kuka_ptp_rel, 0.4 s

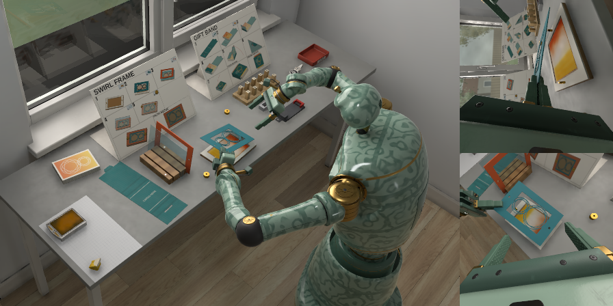R joints 93 45 -60 126 -146 93 12, 578 -110 157, 55 39 -74, 57 -82 0, 110. L joints 102 49 -104 105 -117 -8 -81, 631 66 89, 48 -85 -20, 7 26 -96, 1. Torso joints 131. Base. Camera 135 1413 1542, 23 -66 -71, -91 -41 9

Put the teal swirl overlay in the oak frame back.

L: PTP_REL {A1 -2.86, A2 0.03, A3 1.98, A4 0.67, A5 0.14, A6 0.01, A7 -1.90}
L: GRIP(0.0)
